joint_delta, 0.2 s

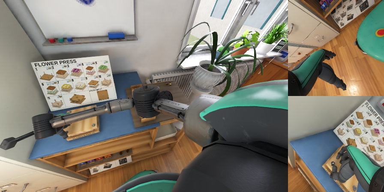R joints 66 0 -87 77 26 -78 78, 490 140 873, 0 0 -100, 100 6 0, 14, tips 18 26 106, 18 67 107, 6 43 74, -10 41 65, -22 40 58. L joints -15 39 -54 57 -43 -21 100, 50 374 457, -34 19 -92, -94 -2 34, 96, tips 15 12 123, 21 -106 124, 4 -106 125, -13 -107 122, -28 -104 102. Torso joints 311. Base. Head -33 43. Camera 96 -45 1368, 58 -40 -72, -54 -84 3

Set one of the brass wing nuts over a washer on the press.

R515547524561518474482501t500500500i500500500m500500501r500500500l501500502 L500500500501501499499500t500500500 B500500500
